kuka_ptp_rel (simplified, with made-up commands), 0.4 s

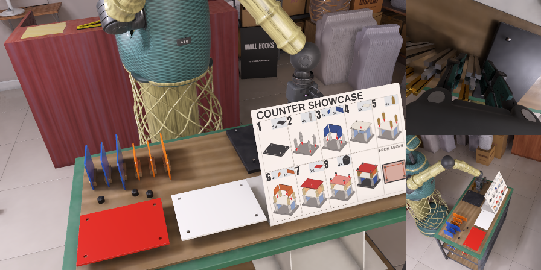R joints 128 -15 33 90 -27 -42 64, 699 199 867, 0 0 -100, -18 -98 0, 40. Torso joints 611. Camera 1474 -425 1491, -78 29 -56, 39 92 -8

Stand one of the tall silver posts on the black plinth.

PTP_REL {A1 -0.20, A2 -0.14, A3 -0.12, A4 -0.14, A5 0.07, A6 0.06, A7 -0.05}
GRIP(13.3)
